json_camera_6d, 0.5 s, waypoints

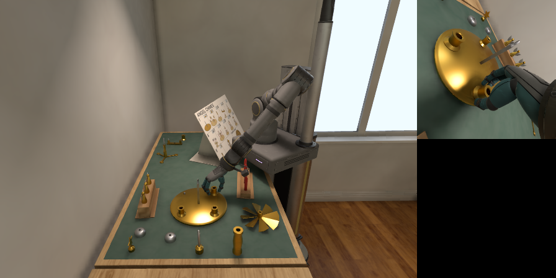R 22 209 974, -3 85 52, -97 11 -23, 32, tips 12 17 105, 20 62 106, 5 61 105. Base. Camera 1414, -1 -92 -40
{"arm": {"position": [0.022, 0.209, 0.974], "rotation": [0.259, 0.510, -0.820, -0.965, 0.114, -0.234], "gripper": 0.032, "thumb": [0.012, 0.017, 0.105], "index": [0.020, 0.062, 0.106], "middle": [0.005, 0.061, 0.105]}, "base": [0.000, 0.000, 0.000]}

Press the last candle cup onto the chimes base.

{"arm": {"position": [-0.001, 0.105, 0.957], "rotation": [0.139, 0.526, -0.839, -0.990, 0.070, -0.120], "gripper": 0.032, "thumb": [0.012, 0.017, 0.105], "index": [0.020, 0.062, 0.106], "middle": [0.005, 0.061, 0.105]}, "base": [0.000, 0.000, 0.000]}
